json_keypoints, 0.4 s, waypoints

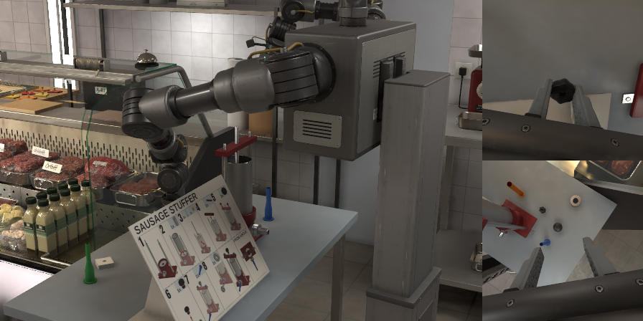R 554 -414 413, 24 29 -93, 77 -64 0, 60. L 493 124 64, 0 0 -100, -23 -97 0, 31. Base. Camera -587 1459 842, 52 -80 -29, -84 -54 0
{"right": {"points": [524.7, -449.0, 523.9, 523.0, -388.9, 412.7, 584.2, -439.9, 412.8]}, "left": {"points": [493.3, 123.7, 184.3, 487.3, 99.1, 64.3, 499.0, 148.4, 64.3]}, "base": [0.0, 0.0, 0.000]}

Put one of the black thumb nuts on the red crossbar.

{"right": {"points": [524.6, -449.2, 523.9, 522.9, -389.1, 412.7, 584.2, -440.0, 412.7]}, "left": {"points": [493.3, 124.0, 285.5, 495.0, 113.9, 165.5, 491.4, 133.8, 165.5]}}
